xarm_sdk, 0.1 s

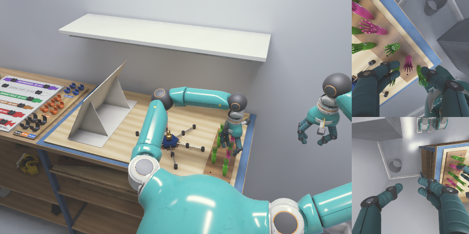R 358 -272 329, 16 1 -99, 0 100 1, 31, tips 0 -25 145, 12 24 147, -12 23 147. L 417 2 138, -1 0 -100, -65 -76 1, 43, tips 0 31 145, 12 -29 146, -12 -29 146. Base. Camera -486 -124 975, 74 30 -60, 38 -92 0
right.set_servo_cartesian([358.3, -272.4, 329.3, 179.6, 9.2, -180.0])
right.set_gripper_position(210)
right.move_thumb(0.0, -24.7, 145.4)
right.move_index(11.5, 23.7, 146.9)
right.move_middle(-11.5, 23.4, 146.9)
left.set_servo_cartesian([416.6, 2.4, 138.1, 179.7, 0.2, -40.9])
left.set_gripper_position(288)
left.move_thumb(0.0, 30.5, 145.2)
left.move_index(11.5, -29.5, 146.1)
left.move_middle(-11.5, -29.1, 146.1)
base.move(0.0, 0.0, 0.0)

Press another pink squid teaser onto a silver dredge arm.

right.set_servo_cartesian([358.1, -272.3, 329.5, 179.6, 9.2, -180.0])
right.set_gripper_position(209)
right.move_thumb(0.0, -24.2, 145.6)
right.move_index(11.5, 23.6, 147.0)
right.move_middle(-11.5, 23.4, 147.0)
left.set_servo_cartesian([417.1, 3.9, 117.4, 179.7, 0.3, -40.9])
left.set_gripper_position(235)
left.move_thumb(0.0, 26.6, 145.2)
left.move_index(11.5, -26.0, 146.1)
left.move_middle(-11.5, -25.6, 146.1)
base.move(-0.1, 0.2, 0.0)
